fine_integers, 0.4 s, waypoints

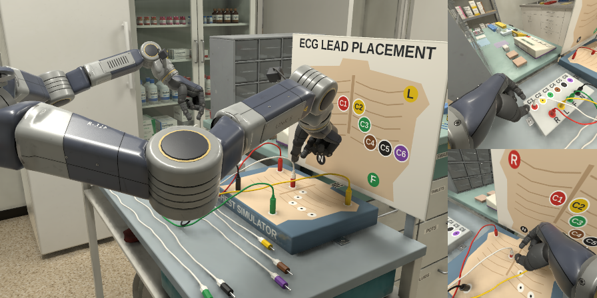R 684 -190 127, -5 46 -89, 98 19 4, 5, tips 15 32 124, 15 61 125, 7 44 71, -10 40 65, -21 39 59. L 653 272 125, -12 -44 -89, -97 25 1, 4, tips 15 -32 124, 16 -61 125, 7 -42 73, -10 -40 66, -21 -39 60. Base. Camera 108 -844 422, 48 82 -31, 86 -51 -1
68353,-18952,12707,-17451,-21413,-4710,539,1515,3214,12402,1546,6113,12502,660,4393,7148,-1024,4049,6524,-2136,3863,5910,65297,27226,12475,16744,-21606,3957,428,1475,-3221,12395,1551,-6064,12515,661,-4234,7290,-1000,-3988,6550,-2104,-3875,5960,0,0,0

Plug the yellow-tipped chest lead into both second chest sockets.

64212,-20950,15163,-17874,-24289,-2992,555,1534,3237,12432,1572,6065,12533,660,4395,7338,-1022,4043,6600,-2103,3870,5929,62612,30501,15164,18704,-22987,1618,474,1494,-3235,12402,1538,-6087,12521,660,-4309,7394,-1008,-4024,6577,-2088,-3897,5979,11,4,1
